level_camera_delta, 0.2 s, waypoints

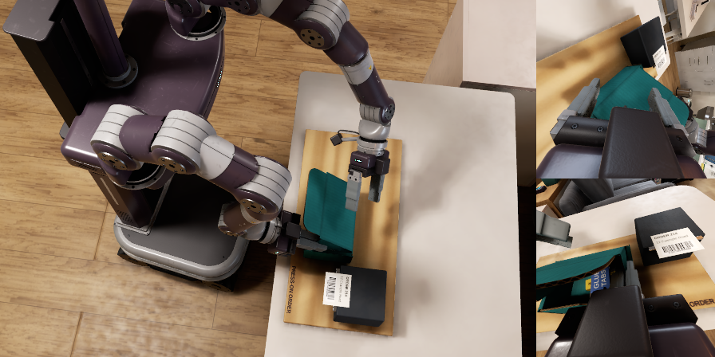R 123 1424 431, 89 44 -13, -16 3 -99, 7. L 225 1392 529, -9 66 -74, -66 -60 -46, 88. Base. Camera 1521, 0 92 39, 100 0 0

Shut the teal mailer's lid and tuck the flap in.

R500500500500500500493 L481515482498504503500 B500500500
